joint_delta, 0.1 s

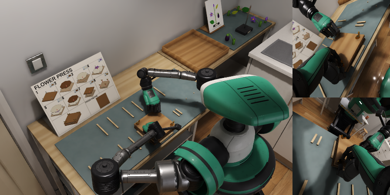R joints 88 9 -88 45 113 -108 -127, 510 -60 51, 0 2 -100, -97 25 0, 7, tips 18 31 106, 18 63 107, 6 44 74, -10 40 66, -22 39 60. L joints 102 56 -112 138 45 -57 66, 376 69 48, -1 0 -100, -86 52 1, 7, tips 17 -31 106, 18 -63 108, 6 -43 74, -10 -40 66, -22 -39 60. Torso joints 253. Base. Camera -199 653 1173, 52 -48 -71, -68 -73 0

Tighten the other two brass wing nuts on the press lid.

R500494499493499501497501t500500500i499500502m500500500r500500500l500500500 L500501500499502502498499t500500499i500501500m500500500r500500500l500500500
